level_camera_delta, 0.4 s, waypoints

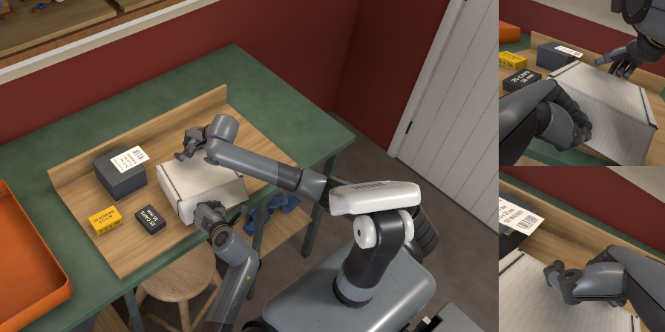R -108 1095 970, -15 99 -8, -49 0 87, 0, tips 73 44 94, 24 58 123, 6 44 75, -13 40 67. L -25 1111 798, 28 60 75, 94 0 -35, 0, tips 16 -38 124, 23 -47 124, 6 -43 69, -13 -41 62. Base. Camera 1167, 5 76 65, 100 -6 0

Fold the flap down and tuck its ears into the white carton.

R502502496500500500501t500501500i500500500m500500499r500500500 L488514520499500500500t501495498i500498500m500500500r500500500 B500500500
